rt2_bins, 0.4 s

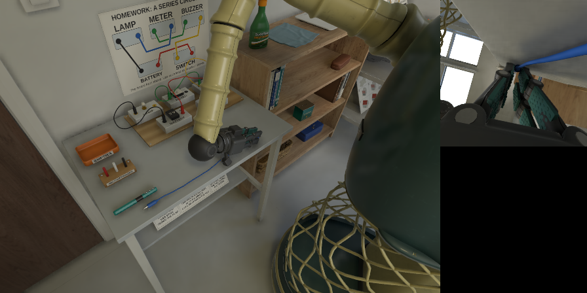R 485 -68 30, -45 -82 -37, 88 -48 0, 11. Base. Camera 344 580 647, 27 -64 -72, -92 -38 0

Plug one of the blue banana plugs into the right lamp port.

0 135 117 149 137 124 128 255 128 128 128
